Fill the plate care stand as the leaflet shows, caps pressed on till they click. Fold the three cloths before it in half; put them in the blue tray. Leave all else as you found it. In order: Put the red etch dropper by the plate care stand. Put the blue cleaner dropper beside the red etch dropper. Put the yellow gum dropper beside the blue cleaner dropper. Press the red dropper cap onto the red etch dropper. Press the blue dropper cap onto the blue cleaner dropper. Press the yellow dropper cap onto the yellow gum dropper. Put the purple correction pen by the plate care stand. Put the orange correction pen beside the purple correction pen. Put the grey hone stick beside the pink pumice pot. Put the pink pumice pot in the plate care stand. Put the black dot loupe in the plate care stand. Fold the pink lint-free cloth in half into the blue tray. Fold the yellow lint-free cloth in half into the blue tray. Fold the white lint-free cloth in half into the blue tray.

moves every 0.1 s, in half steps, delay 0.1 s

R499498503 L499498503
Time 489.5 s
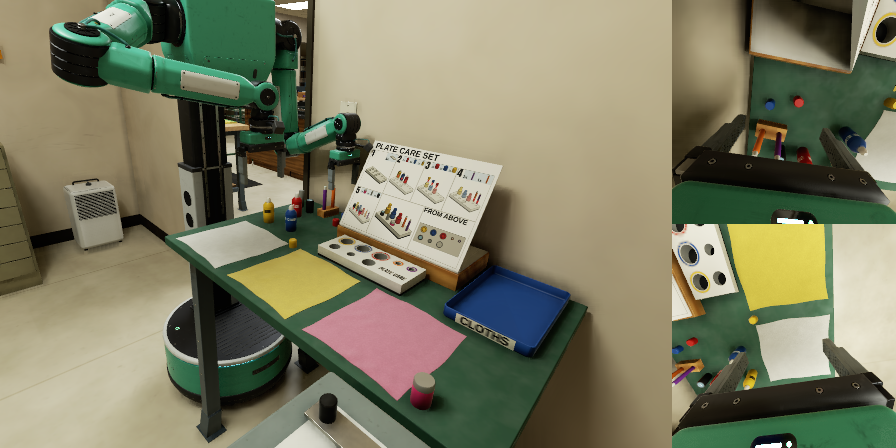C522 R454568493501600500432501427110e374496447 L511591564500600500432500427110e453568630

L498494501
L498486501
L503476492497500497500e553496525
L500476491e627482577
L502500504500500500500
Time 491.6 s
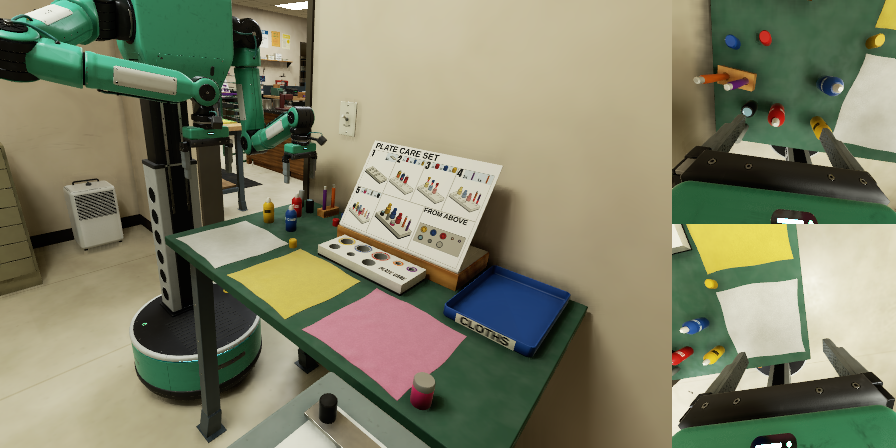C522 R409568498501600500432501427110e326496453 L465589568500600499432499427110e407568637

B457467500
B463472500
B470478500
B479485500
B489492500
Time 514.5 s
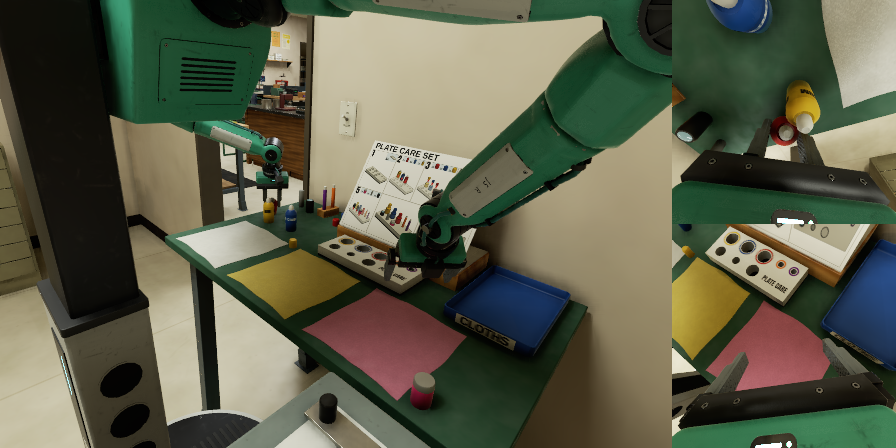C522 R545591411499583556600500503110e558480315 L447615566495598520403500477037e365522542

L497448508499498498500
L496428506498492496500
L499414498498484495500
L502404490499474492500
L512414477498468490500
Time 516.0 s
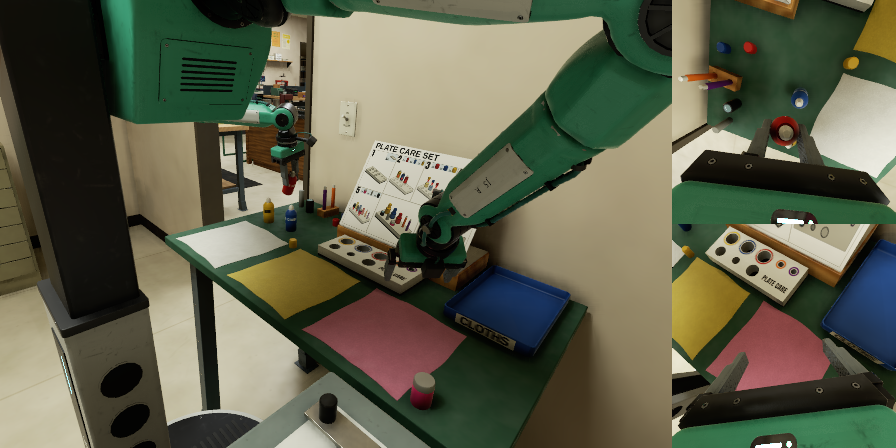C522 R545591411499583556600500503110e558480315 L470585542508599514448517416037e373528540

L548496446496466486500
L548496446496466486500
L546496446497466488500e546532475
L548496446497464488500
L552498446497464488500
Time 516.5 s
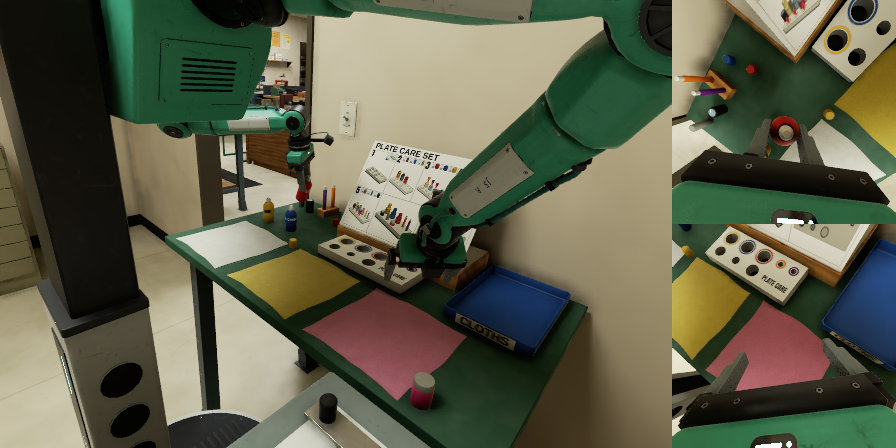C522 R546591411499583556600500503110e558480315 L483584527514598515481518404037e385538533

L559504445496464486500
L563506445496466486500
L565508445497466488500
L567508444497464488500
L566510446497464488500
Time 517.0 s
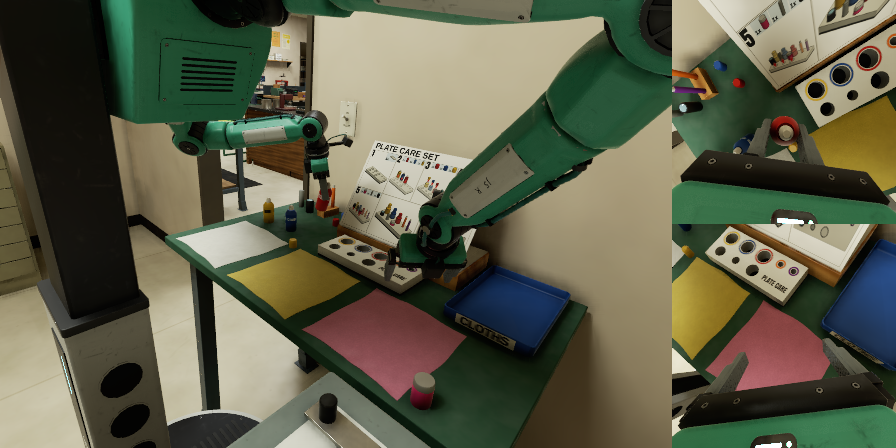C522 R546591411499583556600500503110e558480315 L499586514519597517512515402037e398547522

L566508446498466486500
L566508446498466486500
L566508446497464488500
L565508445497464488500e565512440
L565508445498466486500e563506439
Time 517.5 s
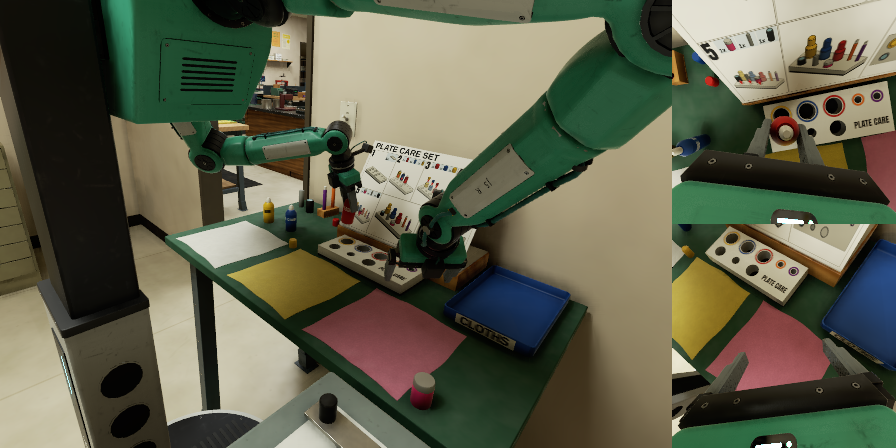C522 R546591411499583556600500503110e558480315 L518589499523595522546509412037e415554505

L561514451499468487500e558504439
L555524456498472490500e551500442
L545532464499480492500
L534538474498488495500e530496469
L522540481498492496500e523492488
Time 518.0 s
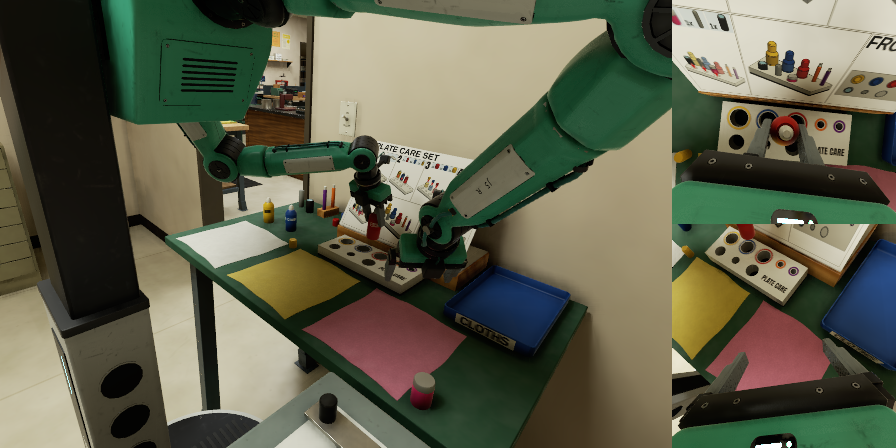C522 R546591411499583556600500503110e558480315 L535595486525593527570502428037e430555490

L515532489500496496500
L510518493501498497500
hold
hold
L496498500
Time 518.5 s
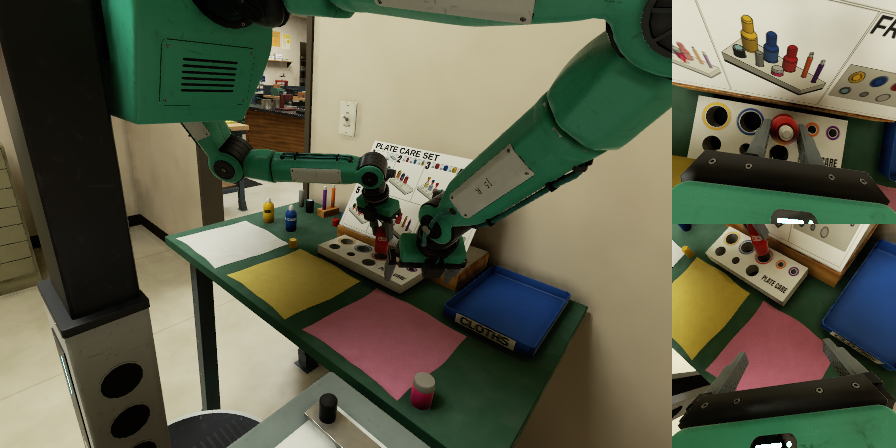C522 R546591411498583556600500503110e558480315 L540602483526592528573501431037e434554487

hold
hold
L497504497499500498500
L498510495501500497500
L498510495
L498506495501500497500
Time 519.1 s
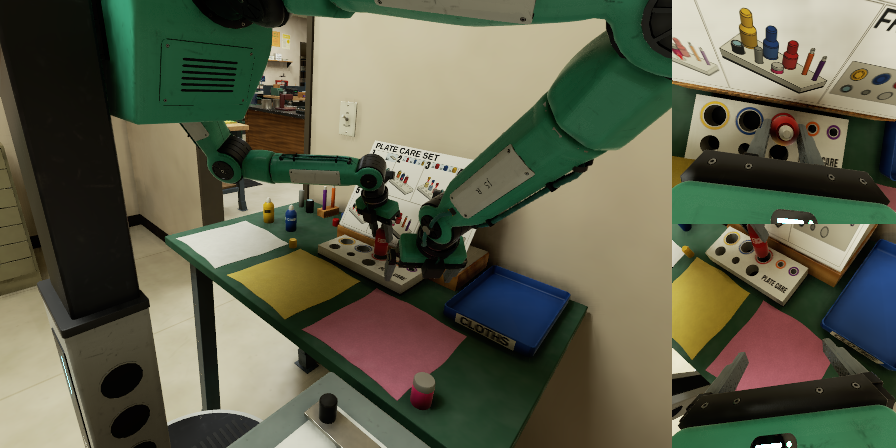C522 R546591411498583556600500503110e558480315 L540604482527592529573500431037e433554486

L497504497
L496500500502500499500
hold
hold
L498502501
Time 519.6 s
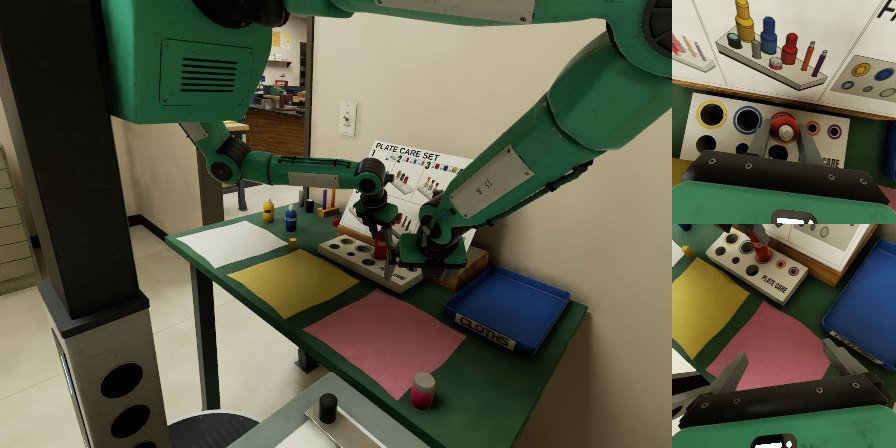C522 R546591411499583556600500503110e558480315 L539605482527592530573500431037e433554486

L500508500
L500516500
L497520499
L496520500
L497518499
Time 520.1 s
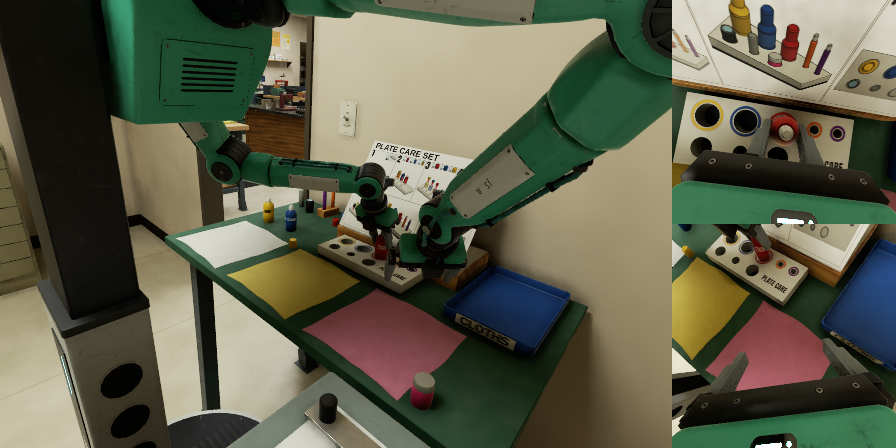C522 R546591411498583556600500503110e558480315 L540609482527592530573500431037e433555485

L497514499
L497510499
L497504499
hold
hold
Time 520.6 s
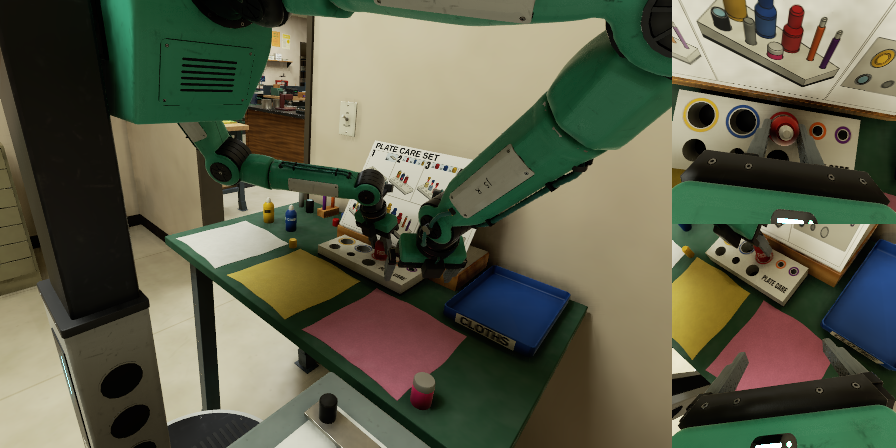C522 R545591411499583556600500503110e558480315 L540612482528591530573500431037e433555484

L497502499498500501517
L497500499
hold
hold
hold
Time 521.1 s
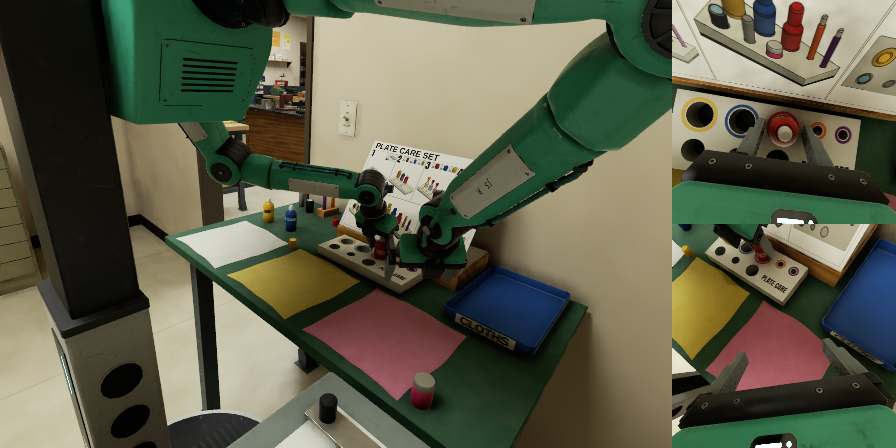C522 R546591411498583556600500503110e558480315 L540612482527592529573500431054e433555484

hold
hold
L490478492
L478456481
L467442475e482508508
L458436479e477508512
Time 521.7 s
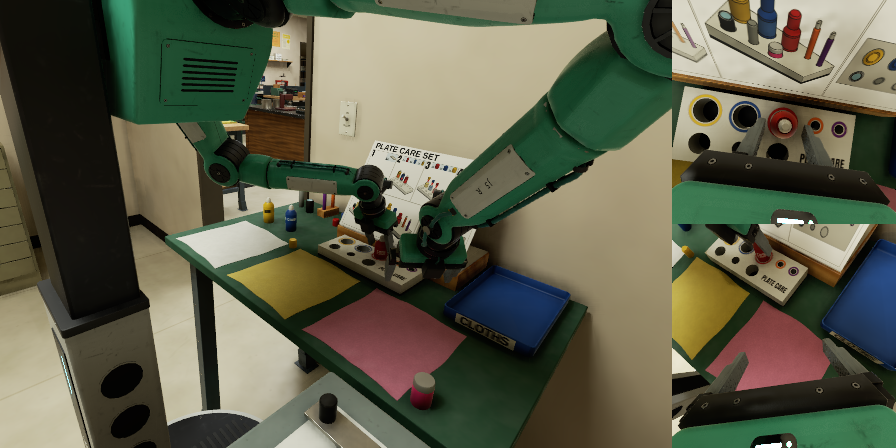C522 R546591411498583556600500503110e558480315 L538608480527592529573500431054e431556484

L443446506e462510523
L428462535497500503503e446510535
L422478557495500504500e436510544
L422486566495498504504e435506546
L421490568
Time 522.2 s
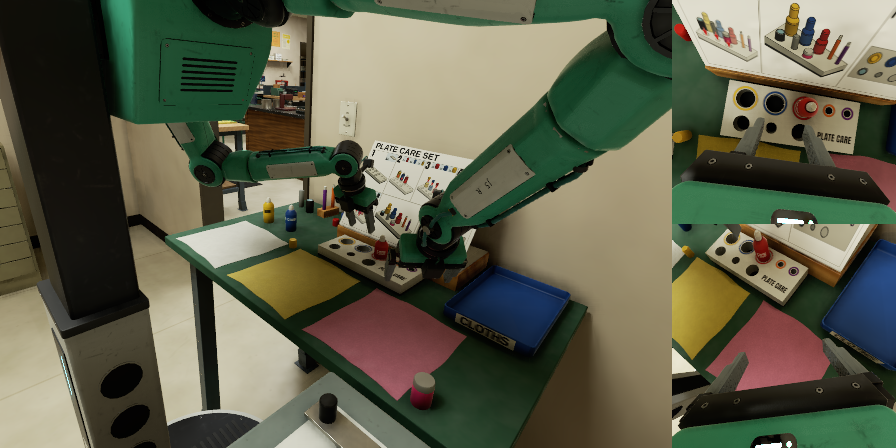C522 R546591411498583556600500503110e558480315 L520595486526593527573499431059e414559495

L423490567497500503500
L425494567497500503500
L425496568
L426500570e427486543
L429504571
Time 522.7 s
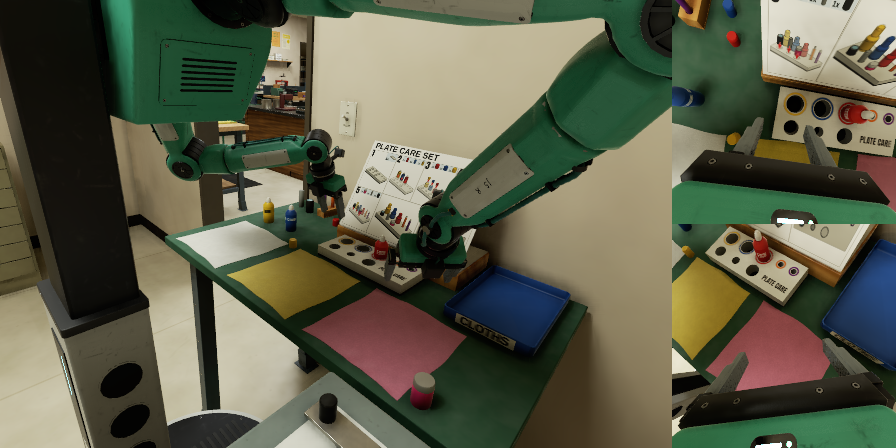C522 R546591411498583556600500503110e558480315 L502594502524594525573500432059e398559503

L427506572
L427504572
L429504571
L431504570
L434504567e436468533
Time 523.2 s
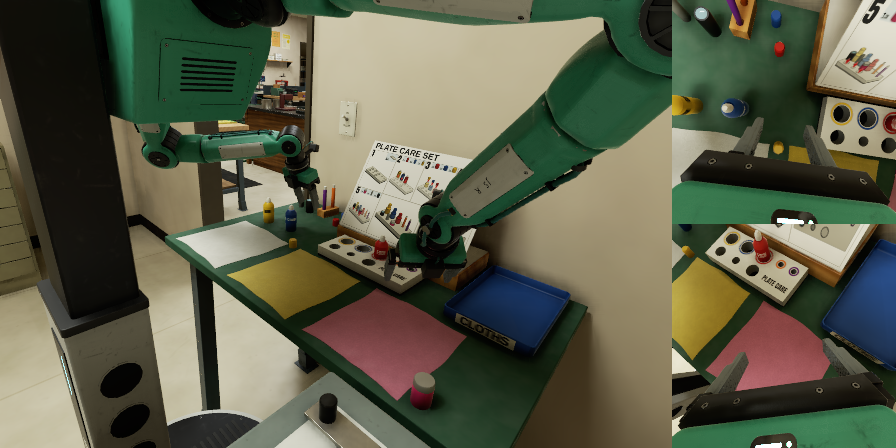C522 R545591411498583556600500503110e558480315 L482595522524594525573500432059e377553513

L439504560
L451502548
L463502534
L479500516
L494498505
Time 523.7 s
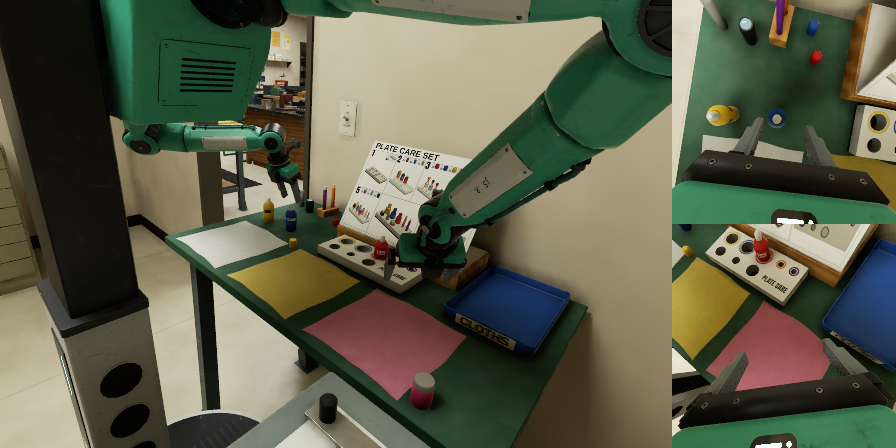C522 R545591411499583556600500503110e558480315 L467597537524594525573500432059e361545519

hold
hold
L498516505
L500532509500500500496
L500546509
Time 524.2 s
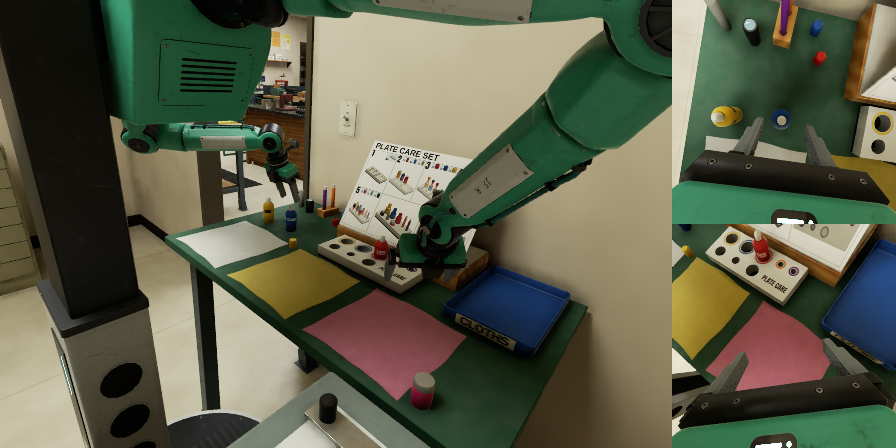C522 R546591411499583556600500503110e558480315 L468598538524594525573500432059e361546519

L502552510500502500500
L501552508
L500546504
L499538503
L499528503
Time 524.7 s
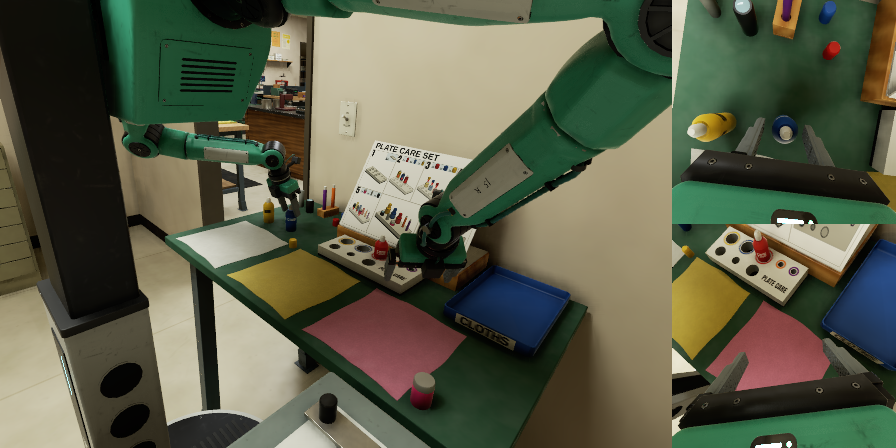C522 R546591411499583556600500503110e558480315 L468613540523594524573500431055e364549516

L498514501
L497504499
hold
hold
L497498499500500500496
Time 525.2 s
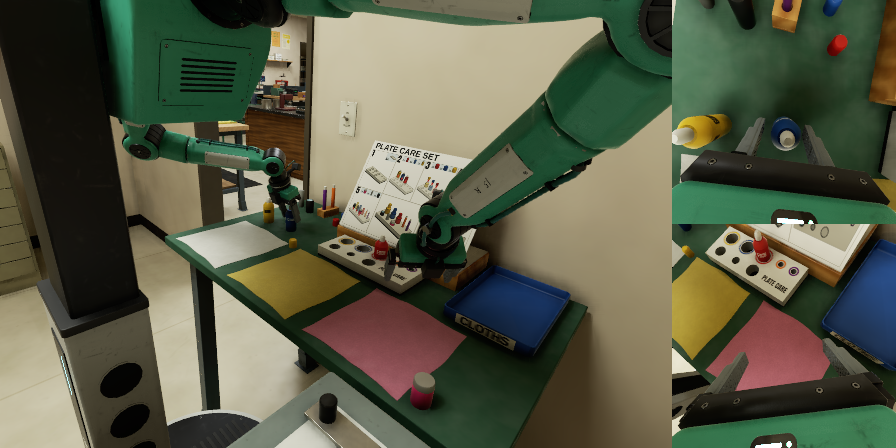C522 R546591411499583556600500503110e558480315 L469616541523594525573500431055e364549515

hold
L498498501500500500496
hold
L497500499500500500496
hold
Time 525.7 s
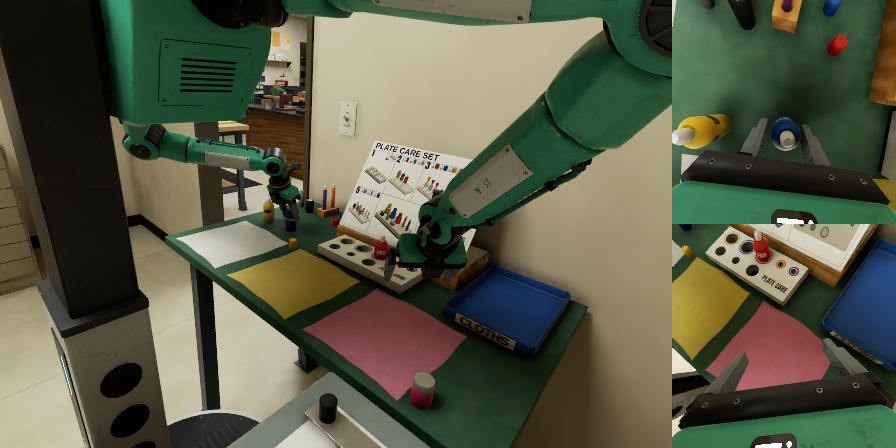C522 R546591411499583556600500503110e558480315 L469616541523594525573500431043e364549515

L497498499500500500496
hold
L496498502500500500496
hold
L498500501502500499496
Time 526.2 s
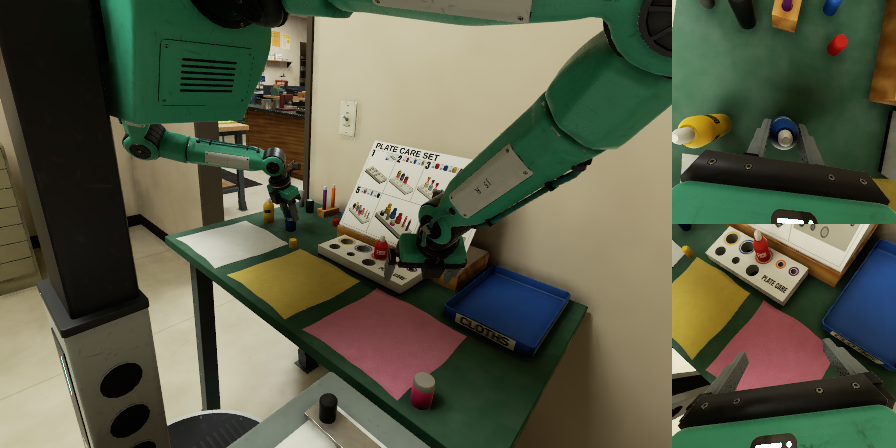C522 R546591411499583556600500503110e558480315 L468616541523594525573500431037e364549515

hold
hold
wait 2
L499470498
L502440495
L508420490e505486522
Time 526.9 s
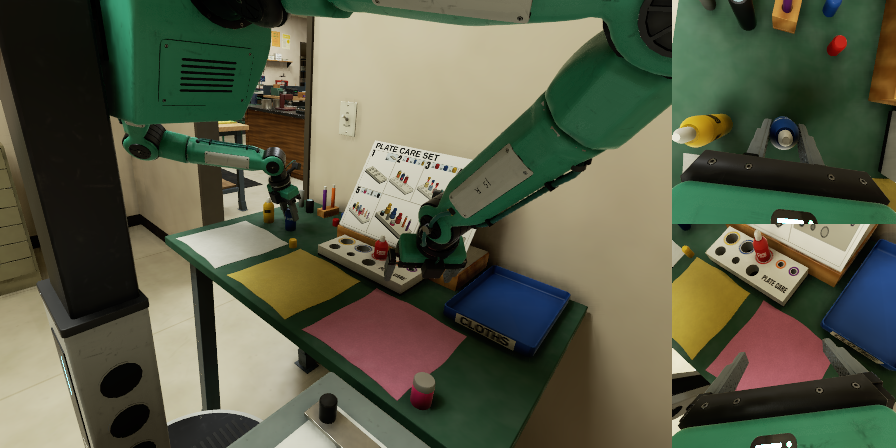C522 R546591411498583556600500503110e558480315 L469613541523594525573501431037e364549516

L521416479e520490520
L546442462e548510505
L568476446e573526487
L580492438500498500500
L579496436
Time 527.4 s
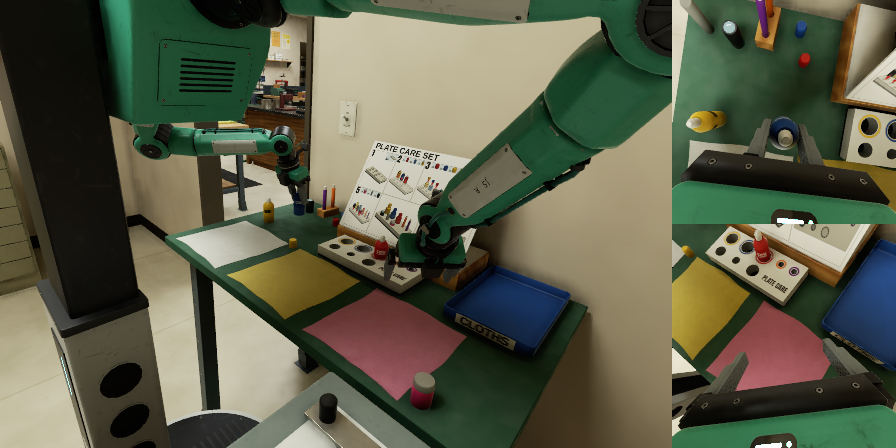C522 R545591411499583556600500503110e558480315 L481597531523594525573501431037e377551516

L578500434
L577500437
L577500437
L577500437499500498500e585508469
L576500435e583504470
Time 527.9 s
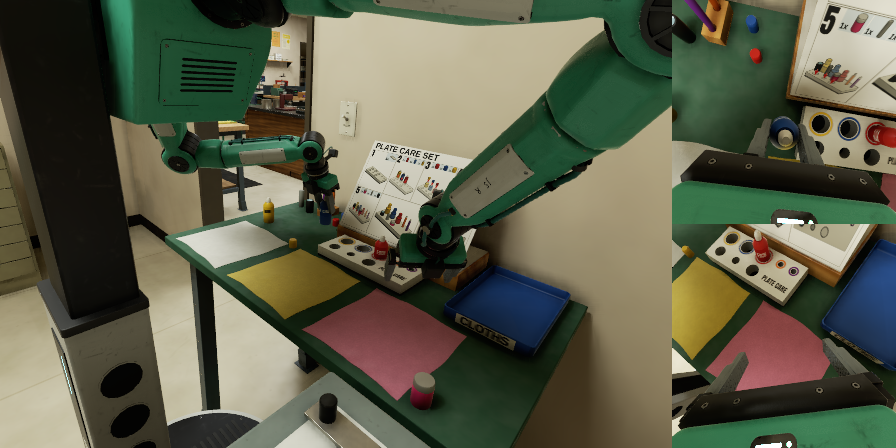C522 R546591411499583556600500503110e558480315 L501598515523594525573501432037e396556508

L579500436e585500464
L577502437
L572506439
L549518454
L529526472
